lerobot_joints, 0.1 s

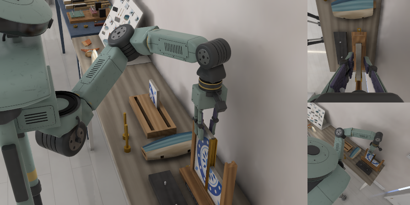R joints -45 115 70 106 59 101 21, 629 -114 226, -1 0 -100, 100 1 -1, 28. Torso joints 603. Base. Camera 209 -955 916, 25 80 -54, 95 -30 0
{"j1.pos": -44.7, "j2.pos": 115.3, "j3.pos": 69.5, "j4.pos": 105.9, "j5.pos": 59.0, "j6.pos": 101.0, "j7.pos": 20.8, "grip.pos": 23, "t1.pos": 603.3, "forward.pos": 0.0, "left.pos": 0.0, "turn_left.pos": 0.0}

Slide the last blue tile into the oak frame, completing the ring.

{"j1.pos": -45.0, "j2.pos": 117.3, "j3.pos": 66.9, "j4.pos": 103.1, "j5.pos": 56.7, "j6.pos": 103.8, "j7.pos": 21.7, "grip.pos": 23, "t1.pos": 603.4, "forward.pos": -0.2, "left.pos": 0.2, "turn_left.pos": 0.0}
